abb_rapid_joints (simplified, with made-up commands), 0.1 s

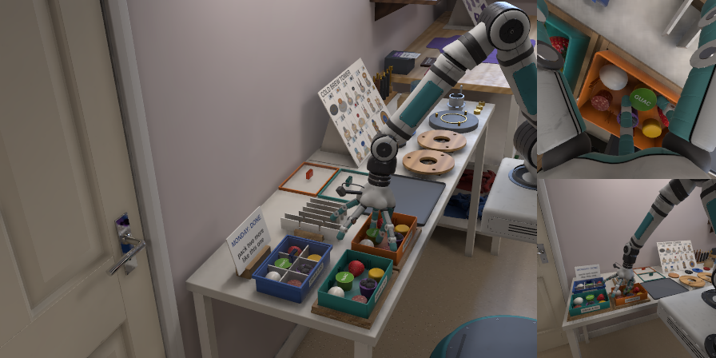R joints -31 18 124 19 30 130, 441 276 55, 6 22 -97, -42 -88 -23, 120, tips 0 -119 127, 112 -36 129, 34 49 147, -15 20 156, -112 -36 129. Torso joints 584. Base. Camera -2 1631 988, 43 -77 -47, -89 -46 -6
MoveAbsJ [-30.9,17.9,124.1,19.1,29.5,129.9], v10, fine, tool0;
g_MoveTo 119.6;
Set_thumb [0.0,-118.5,127.0];
Set_index [111.5,-36.5,129.2];
Set_middle [34.4,48.7,147.0];
Set_ring [-14.9,20.3,155.6];
Set_little [-111.9,-36.2,129.1];
Set_torso [584.1];
Set_base [0.0,0.0,0.0];

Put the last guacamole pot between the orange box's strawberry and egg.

MoveAbsJ [-30.9,17.9,124.1,19.0,29.5,129.9], v10, fine, tool0;
g_MoveTo 121.9;
Set_thumb [0.0,-118.8,127.0];
Set_index [111.7,-36.5,129.1];
Set_middle [39.4,54.7,147.0];
Set_ring [-12.1,21.6,155.3];
Set_little [-112.1,-36.1,129.6];
